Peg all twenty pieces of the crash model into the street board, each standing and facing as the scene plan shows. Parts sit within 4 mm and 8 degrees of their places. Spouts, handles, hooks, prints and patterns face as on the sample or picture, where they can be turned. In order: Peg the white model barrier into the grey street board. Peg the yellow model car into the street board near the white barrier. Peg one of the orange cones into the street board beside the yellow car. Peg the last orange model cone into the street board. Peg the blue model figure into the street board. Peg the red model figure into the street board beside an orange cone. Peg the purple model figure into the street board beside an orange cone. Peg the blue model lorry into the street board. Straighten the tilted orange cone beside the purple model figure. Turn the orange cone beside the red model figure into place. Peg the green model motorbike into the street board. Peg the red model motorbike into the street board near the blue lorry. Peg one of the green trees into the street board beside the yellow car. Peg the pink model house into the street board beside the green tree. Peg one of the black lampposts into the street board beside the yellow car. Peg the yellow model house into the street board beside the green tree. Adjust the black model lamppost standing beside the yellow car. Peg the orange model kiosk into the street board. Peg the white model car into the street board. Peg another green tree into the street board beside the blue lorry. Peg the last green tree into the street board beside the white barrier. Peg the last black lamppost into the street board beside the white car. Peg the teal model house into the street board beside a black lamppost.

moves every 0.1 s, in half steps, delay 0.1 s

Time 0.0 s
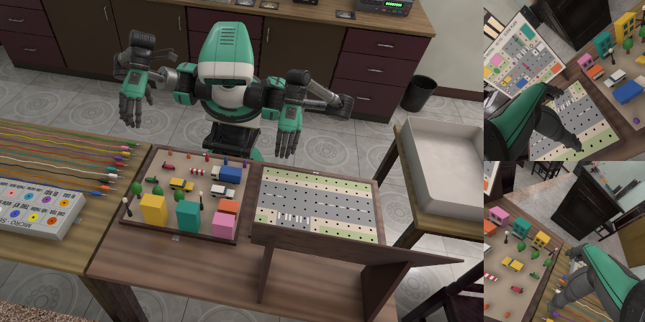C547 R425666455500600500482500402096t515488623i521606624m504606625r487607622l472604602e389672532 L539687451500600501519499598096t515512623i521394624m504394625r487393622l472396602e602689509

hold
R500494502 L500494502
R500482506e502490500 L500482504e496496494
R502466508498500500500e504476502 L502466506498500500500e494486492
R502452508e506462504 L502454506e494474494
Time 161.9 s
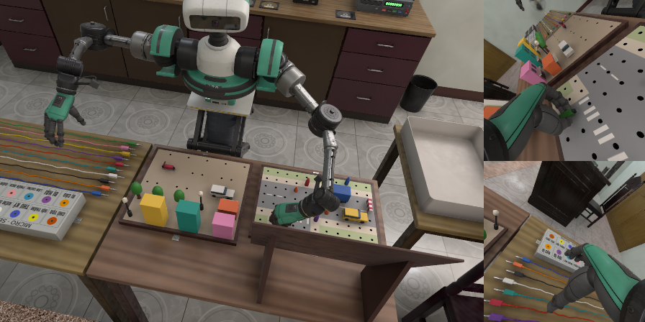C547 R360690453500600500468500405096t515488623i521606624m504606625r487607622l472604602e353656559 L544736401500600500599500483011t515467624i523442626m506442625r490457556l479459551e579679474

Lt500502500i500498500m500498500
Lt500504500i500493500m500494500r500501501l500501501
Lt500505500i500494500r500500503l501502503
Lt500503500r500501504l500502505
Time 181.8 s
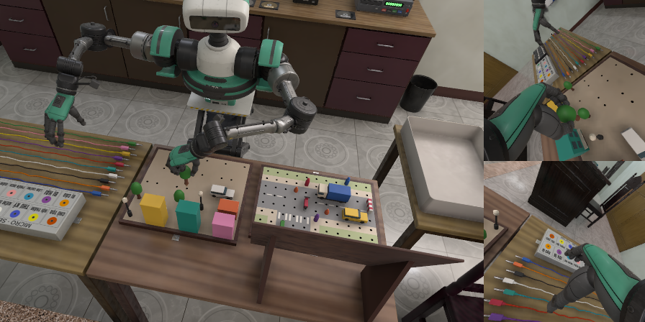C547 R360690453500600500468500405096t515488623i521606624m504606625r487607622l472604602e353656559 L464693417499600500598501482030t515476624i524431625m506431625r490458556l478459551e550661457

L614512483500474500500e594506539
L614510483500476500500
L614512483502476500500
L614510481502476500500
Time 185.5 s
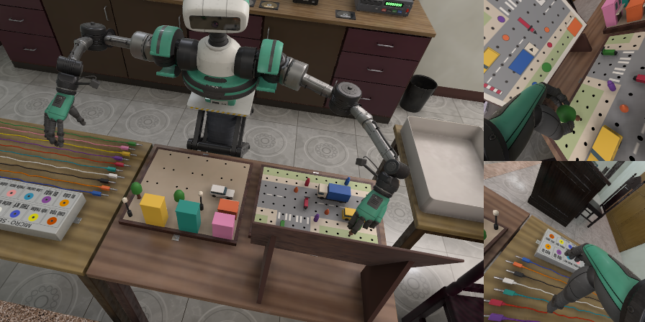C547 R360690453500600500468500405096t515488623i521606624m504606625r487607622l472604602e353656559 L603722395499600498563502578030t515476624i524431625m506431625r490458556l478459551e597666492

hold
hold
L500502500
L500504502
L500506502
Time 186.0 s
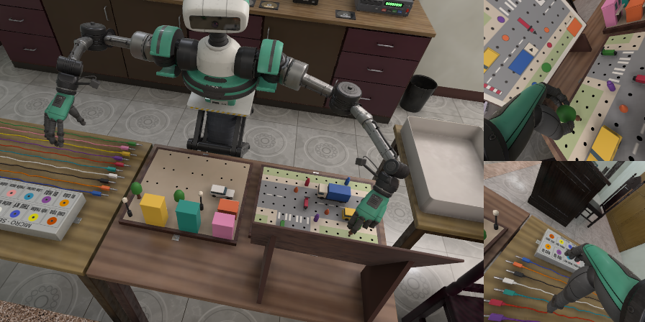C547 R360690453500600500468500405096t515488623i521606624m504606625r487607622l472604602e353656559 L603722395499600498563502578030t515476624i524431625m506431625r490458556l478459551e597666492

L500506502
L500508500
L500510500
L500508500
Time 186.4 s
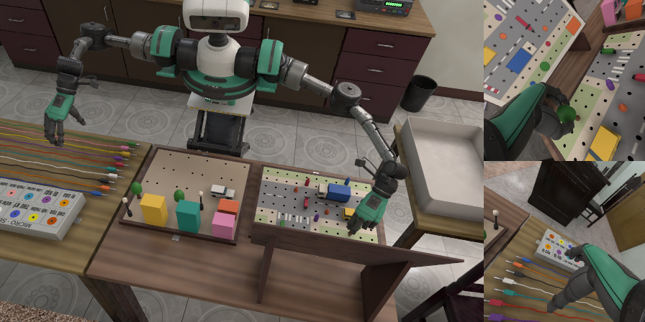C547 R360690453500600500468500405096t515488623i521606624m504606625r487607622l472604602e353656559 L603724396499600498563502578030t515476624i524431625m506431625r490458556l478459551e597667492

hold
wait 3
L500508500502500502500t501476493i498513496m500512495
L500512498t502469489i498516495m500516493
L502516498504500500500i498517495l500499500
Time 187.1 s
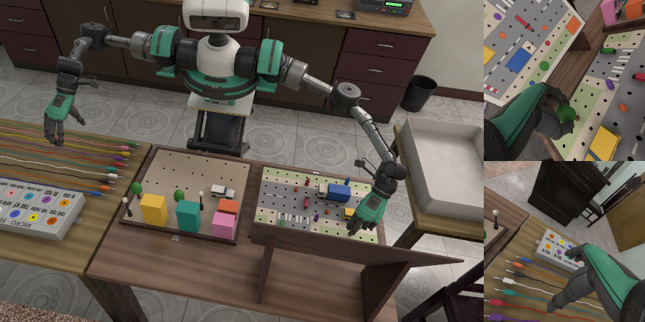C547 R359690453500600500468500405096t515488623i521606624m504606625r487607622l472604602e353656559 L603724396499600498563502578030t515476624i524432625m506431625r490458556l478459551e597667492

L502516500t503468489
hold
hold
hold
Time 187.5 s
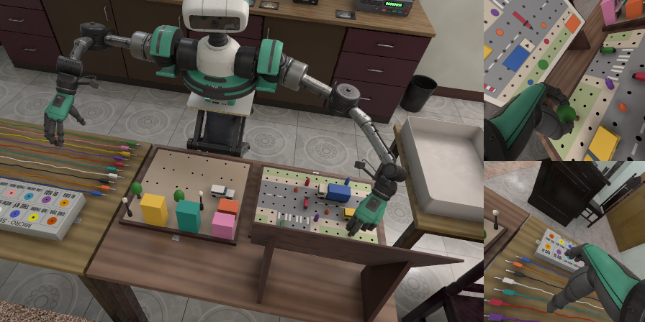C547 R359690453500600500468500405096t515488623i521606624m504606625r487607622l472604602e353656559 L603726396499600500563501578029t515476624i524433625m506432624r490458556l478458551e596668491

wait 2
L502512500
L502516500
L500518500
L500516500
L500514500
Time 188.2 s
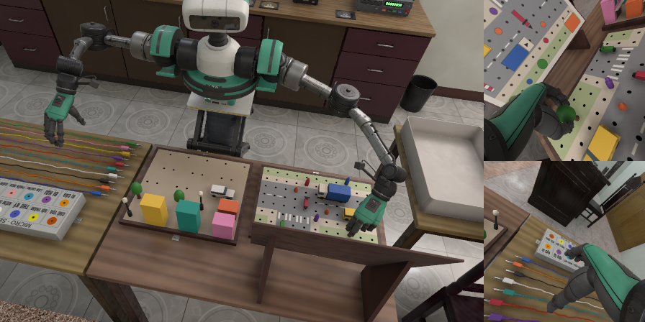C547 R359690453500600500468500405096t515488623i521606624m504606625r487607622l472604602e353656559 L603726396499600499563501578029t515476624i524433625m506432624r490458556l478458551e596668490

hold
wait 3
L502506500t502483496i499508498m500508498
L500502500t501500500i500501500m500501500
Lt500501500i500499500m500499500
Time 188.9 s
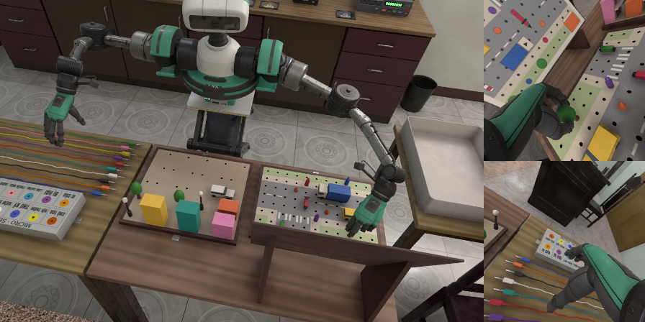C547 R359690453500600500468500405096t515488623i521606624m504606625r487607622l472604602e353656559 L603727396499600500563501578029t515476624i524432625m506432625r490458556l478458551e596668490

L500502500t500501500i500498500m500498500
Lt500501500i500498500m500498500
L500498500t500502500i500497500m500497500
L500484500t500506500i500493500m500493500r500501502l501502502
L498468500t500505500r500502506l500501503
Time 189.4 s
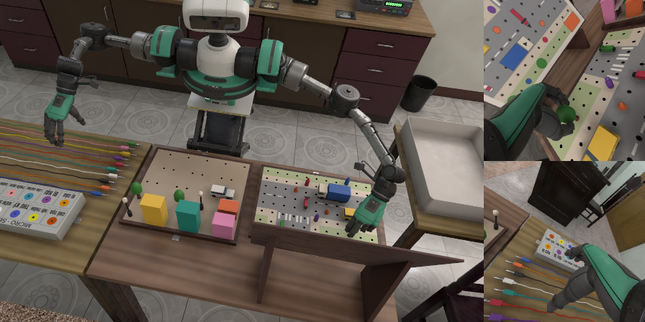C547 R360690453500600500468500405096t515488623i521606624m504606625r487607622l472604602e353656559 L603727395499600500563501578036t515480624i524429625m506428625r490458556l478458551e596668490

L490450500t500503500m500496500l501502505
L472440500500496500500l500501503
L440446499500490500500r500500502
L408460499500488500500t500502500i499497500m500498500r500500502l500500502
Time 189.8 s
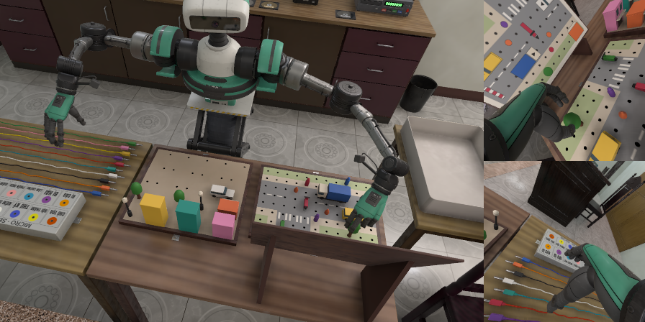C547 R360690453500600500468500405096t515488623i521606624m504606625r487607622l472604602e353656559 L599717395499600500561501579046t515484624i524423625m506423625r490460562l478460556e597666492

L388478499500486500500t500505500i499495500m500495500r500500502
L384488497500484500500r500500502
L384496497500484500500i500497500r500500502l500500502
L384498497500484500500r500500502e496494492
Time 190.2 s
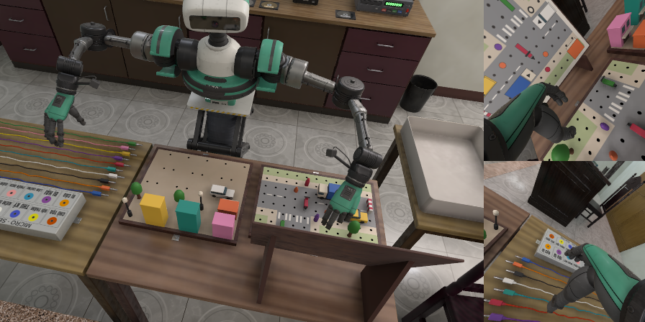C547 R359690453500600500468500405096t515488623i521606624m504606625r487607622l472604602e353656559 L580713395499600500554501584053t514487624i523419625m506419625r490460564l478460557e600664497

L384498497500484500500
L384494497500484500500l501500501
L384498497500484500500
L384496497500484500500l501501501
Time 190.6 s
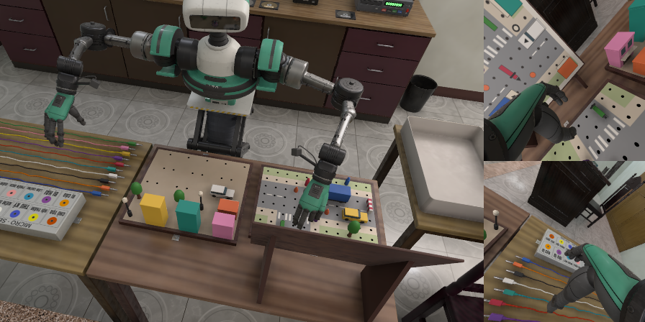C547 R360690453500600500468500405096t515488623i521606624m504606625r487607622l472604602e353656559 L553712394500600500543500590055t514489624i524418625m506418625r490460566l478460559e598663494

L384496497500484502500
L384496497500484502500e463500446
L384498497500482500500
L384498497500482500500
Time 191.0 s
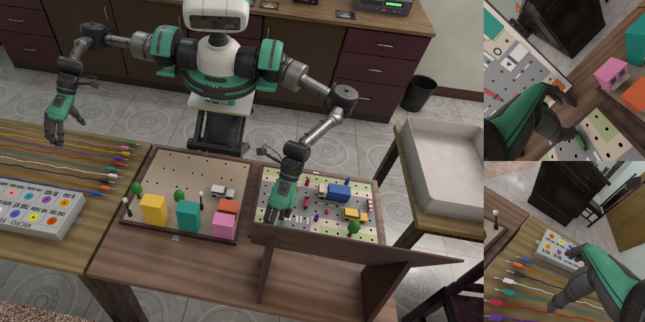C547 R360690453500600500468500405096t515488623i521606624m504606625r487607622l472604602e353656559 L532712394499600500535500594056t514489624i524418625m506418625r490460566l479461560e592665484

L382498497500484500500
L386502497500484500500
L398506499500486500500
L414508499500488500500
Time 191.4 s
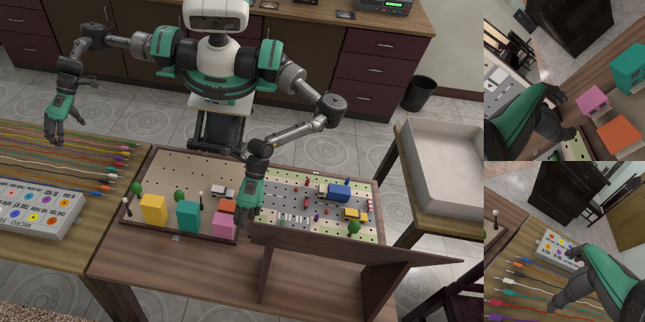C547 R359690453500600500468500405096t515488623i521606624m504606625r487607622l472604602e353656559 L506712393500600500522500598056t514489624i524418625m506418625r490460566l479461560e580666472

L438512499500492500500
L458516500500494500500e468502482
L480516500e484500492
L492510500
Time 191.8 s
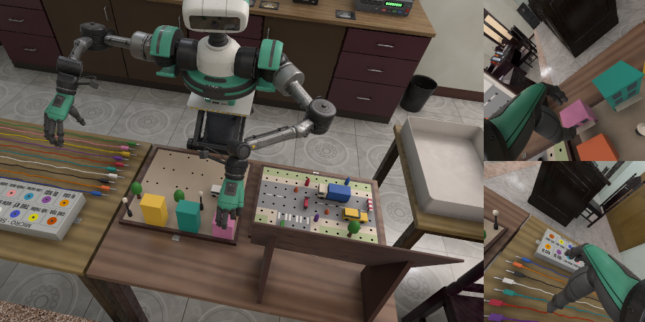C547 R359690453500600500468500405096t515488623i521606624m504606625r487607622l472604602e353656559 L494715393500600501516499599056t514489624i524418625m506418625r490460566l479461560e570667465

L500508500
hold
L500500500
hold
hold
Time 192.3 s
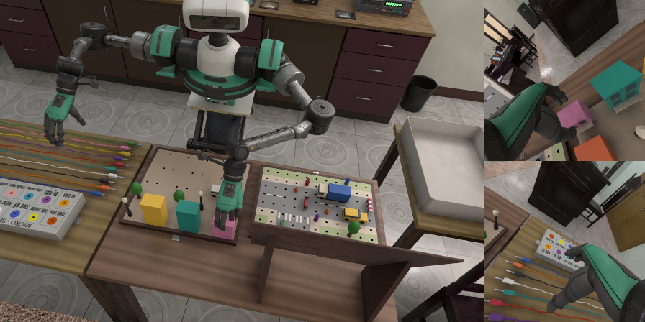C547 R359690453500600500468500405096t515488623i521606624m504606625r487607622l472604602e353656559 L493716393500600500516500599056t514489624i524418625m506418625r490460566l479461560e569667465

hold
L500504500
L500512500
L500524500
L500530500t501497500i500503500m500502500
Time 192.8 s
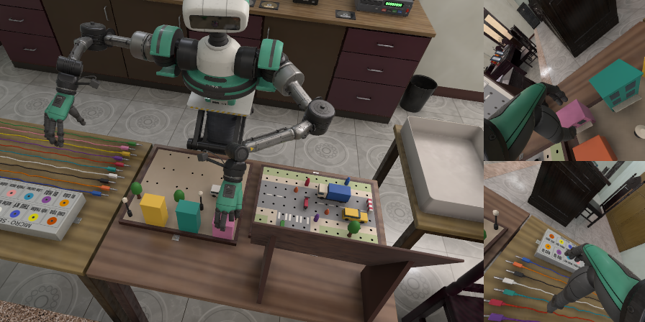C547 R359690453500600500468500405096t515488623i521606624m504606625r487607622l472604602e353656559 L493717393500600500516500599056t514489624i524418625m506418625r490460566l479461560e569668465

L500530500t501495500i500505500m500505500
L500522500
L500512500t500495500i500505500m500505500
Lt500496500i500505500m500504500
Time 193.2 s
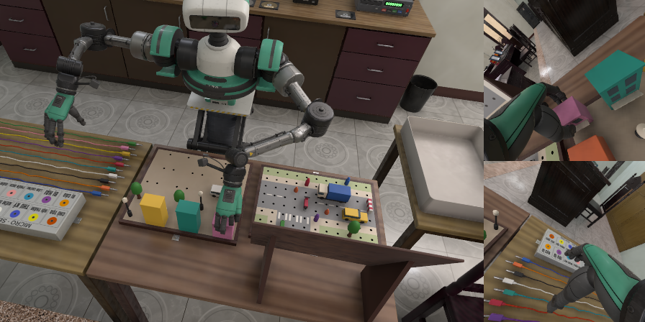C547 R359690453500600500468500405096t515488623i521606624m504606625r487607622l472604602e353656559 L493723393500600500516499599047t515485624i524423625m506422625r490460566l479461560e569670465

Lt500496500m500504500
Lt500496500i500504500m500504500
Lt500501500i500499500m500501500
Lt500493499i500503500m500502500r500500499l500500499
Lt501485497i499507499m500506498r500500497l500500497
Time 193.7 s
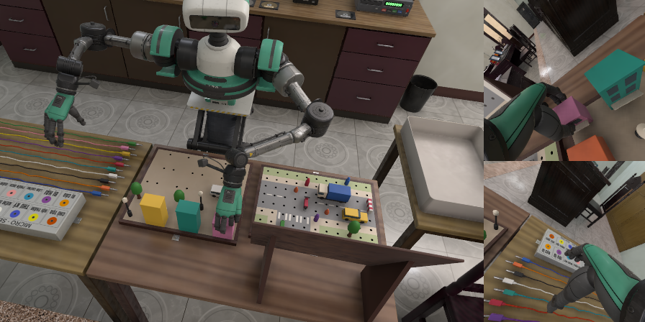C547 R359690453500600500468500405096t515488623i521606624m504606625r487607622l472604602e353656559 L493723393500600500516500599042t515482625i524426625m506426625r490460566l479461560e569671465

Lt501479495i499510498m500509497l501500497
L500494500t501481496i499510498r500500497
L500486500t501480496i499512498m500510498r500500497l501499497
L500474500
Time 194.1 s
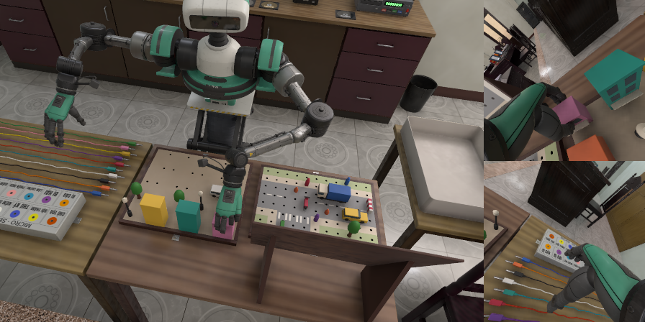C547 R359690453500600500468500405096t515488623i521606624m504606625r487607622l472604602e353656559 L493723393500600500516499599038t515480624i524427625m507426625r490460563l479461557e569671465

L504466500i499511498r500500497
L518456500m499510497r500500497l500500498
L536452500
L568456499r500499497l500500498e544478525
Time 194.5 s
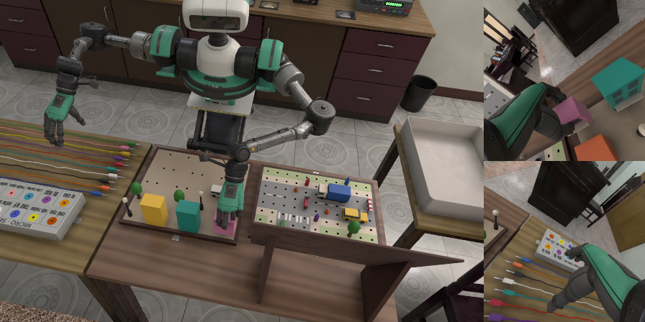C547 R359690453500600500468500405096t515488623i521606624m504606625r487607622l472604602e353656559 L495716393500600500516500599038t515480624i524427626m506427625r490460560l479460554e570669465

L594466497e560480539
L612478495e563486547
L614486495t502480495r499499499l500499499e559492551
L614492495e553494551
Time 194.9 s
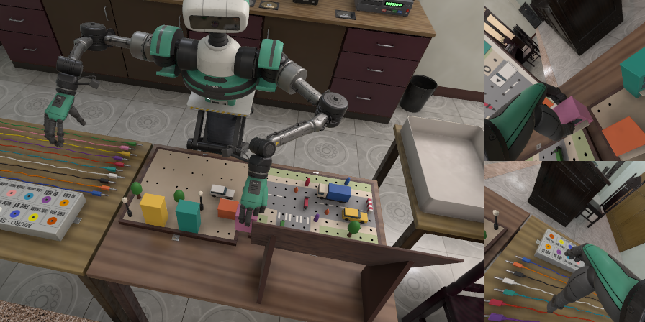C547 R360690453500600500468500405096t515488623i521606624m504606625r487607622l472604602e353656559 L515710392500600500516500599038t515480624i524427626m506427625r490459557l479460552e580665472

L612494495e547492549
L612498495r500499499l500499499
L614496493
L614496495
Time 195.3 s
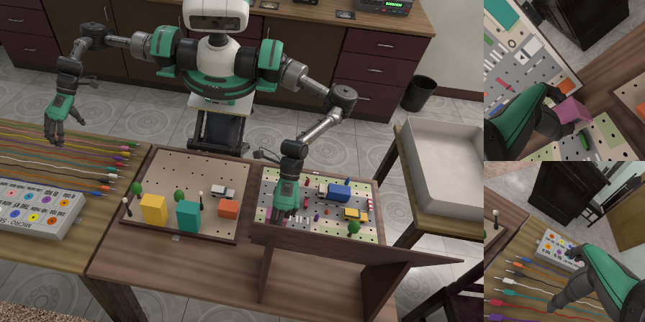C547 R359690453500600500468500405096t515488623i521606624m504606625r487607622l472604602e353656559 L538709391500600500516500599038t515480624i524427626m506427625r490458557l478459551e591664483

L612498495
L612498495
L612500495
L612504495
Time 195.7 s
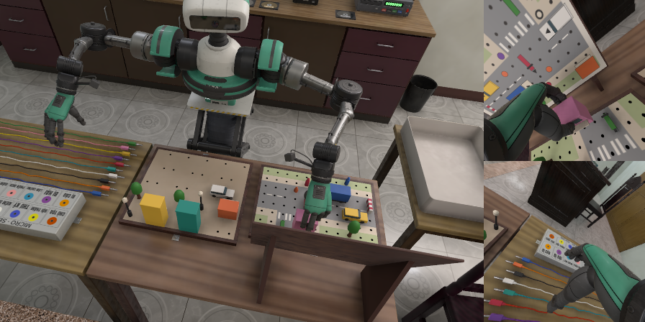C547 R360690453500600500468500405096t515488623i521606624m504606625r487607622l472604602e353656559 L561709389500600500516500599038t515480624i524427626m506427625r490458556l478458551e597663491

L608510495
L596520497
L578526497
L548532499
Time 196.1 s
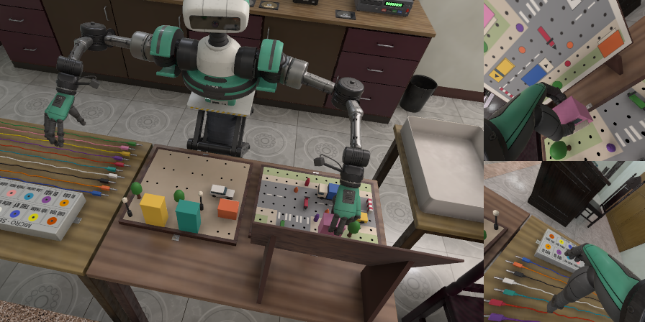C547 R360690453500600500468500405096t515488623i521606624m504606625r487607622l472604602e353656559 L582712388500600500516500599038t515480624i524427626m506427625r490458556l478458551e599663495

L524532498
L508526500
L502514500
hold
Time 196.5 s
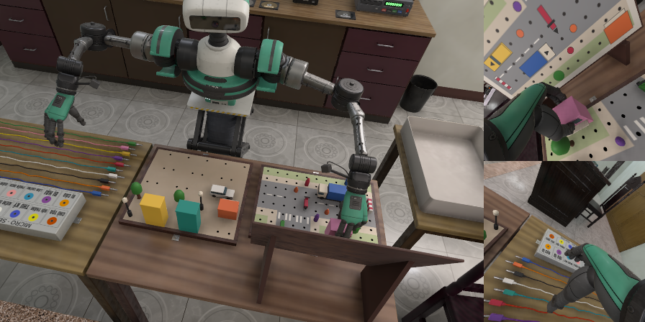C547 R360690453500600500468500405096t515488623i521606624m504606625r487607622l472604602e353656559 L587718388500600500516500599038t515480624i524427626m506427625r490458556l478458551e599665495

L500500500
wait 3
L500500498
L498504498
L498506498
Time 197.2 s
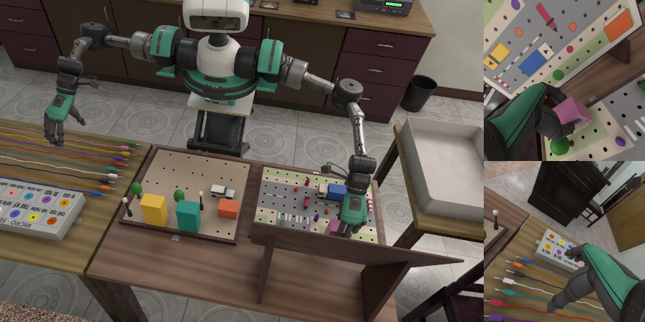C547 R360690453500600500468500405096t515488623i521606624m504606625r487607622l472604602e353656559 L587718388500600500516500599038t515480624i524427626m506427625r490458556l478458551e599665495

L500506500
L502508500
L500510502e500496498
L500508502e500496498
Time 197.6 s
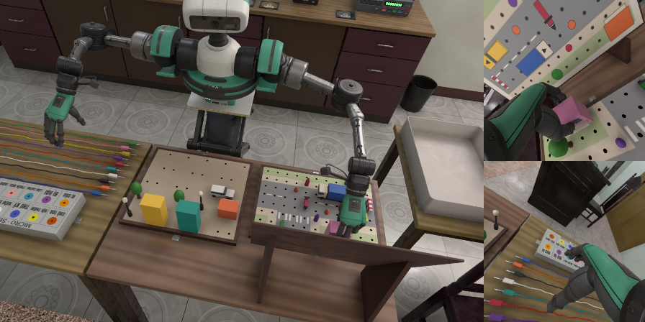C547 R360690453500600500468500405096t515488623i521606624m504606625r487607622l472604602e353656559 L587720388500600500516500599038t515480624i524427626m506427625r490458556l478458551e599665495

Le500498498
hold
L500500500
hold
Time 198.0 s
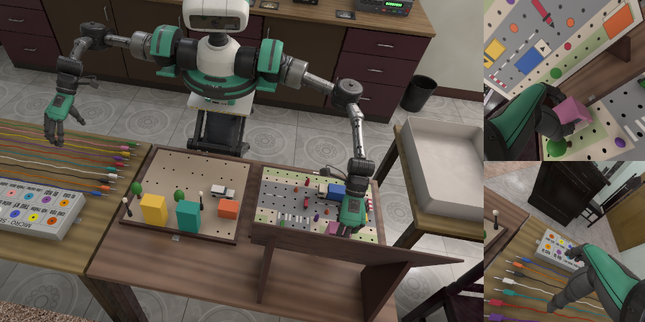C547 R359690453500600500468500405096t515488623i521606624m504606625r487607622l472604602e353656559 L587721388500600500516500599038t515480624i524427626m506427625r490458556l478458551e599665495

hold
L500504500t503475494i499514497m500512496r500499500
L500510500t503474493m500513496
L500516502t502473493
L500518502
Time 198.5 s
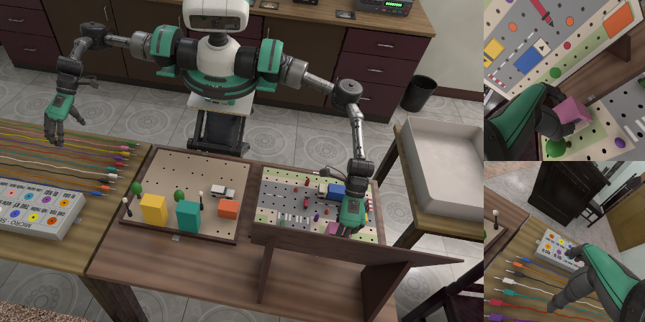C547 R359690453500600500468500405096t515488623i521606624m504606625r487607622l472604602e353656559 L587722388500600500516500599037t516480624i524427626m507427625r490457556l478458551e599665495

L500514502
L500508500
hold
hold
hold
